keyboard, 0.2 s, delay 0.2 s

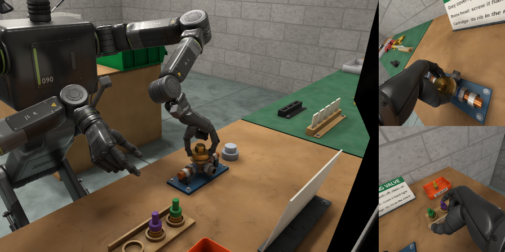R -118 403 688, 76 64 5, 6 1 -100, 45, tips 15 6 124, 15 88 126, 6 44 74, -10 41 66, -21 39 60. L 44 474 882, 0 100 0, -99 0 -16, 46, tips 15 -16 124, 24 -77 125, 6 -76 125, -10 -40 60, -21 -40 54. Base. Camera 563, 1 40 91, 100 -2 0

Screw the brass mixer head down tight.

L> e23 x15 ring 0 -1 -1
